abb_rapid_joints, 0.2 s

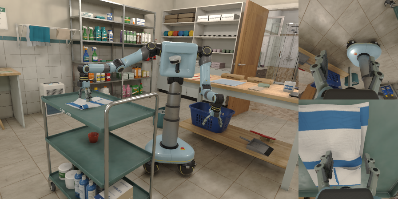R joints 41 53 42 38 -93 -2, 427 -725 828, -1 -2 -100, -56 -83 2, 85. L joints 24 0 76 0 -111 0, 450 241 686, -23 0 -97, 0 -100 0, 104. Torso joints 408. Camera 1790 -270 1233, -96 2 -27, 0 100 6
T_ROB_R: MoveAbsJ [40.6,53.0,42.2,38.1,-92.7,-2.1], vmax, fine, tool0;
T_ROB_R: g_MoveTo 84.8;
T_ROB_L: MoveAbsJ [23.9,0.0,76.3,-0.2,-110.6,0.0], vmax, fine, tool0;
T_ROB_L: g_MoveTo 104.0;
Set_torso [407.8];

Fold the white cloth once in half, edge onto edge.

T_ROB_R: MoveAbsJ [41.1,54.7,45.8,38.8,-96.8,-0.8], vmax, fine, tool0;
T_ROB_L: MoveAbsJ [24.1,-0.1,76.1,-0.3,-110.5,0.0], vmax, fine, tool0;
